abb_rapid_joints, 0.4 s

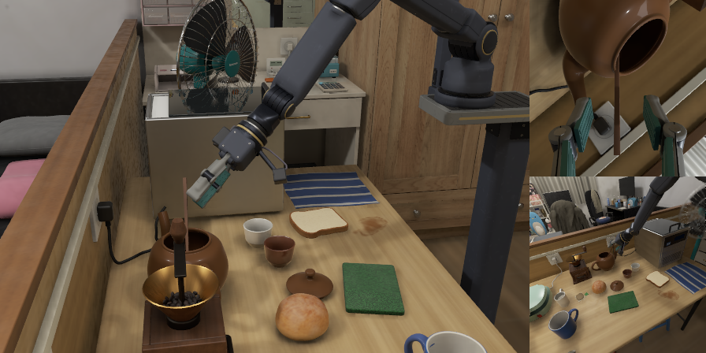R joints -25 59 -9 85 -31 -16 83, 732 234 165, 70 32 -64, 18 78 59, 50. Camera 761 1134 582, -15 -91 -39, -99 16 0
MoveAbsJ [-25.0,59.3,-8.9,84.6,-30.6,-16.5,83.1], vmax, fine, tool0;
g_MoveTo 49.9;

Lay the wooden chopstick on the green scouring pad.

MoveAbsJ [-25.8,55.2,-10.0,90.3,-29.5,-18.1,82.1], vmax, fine, tool0;
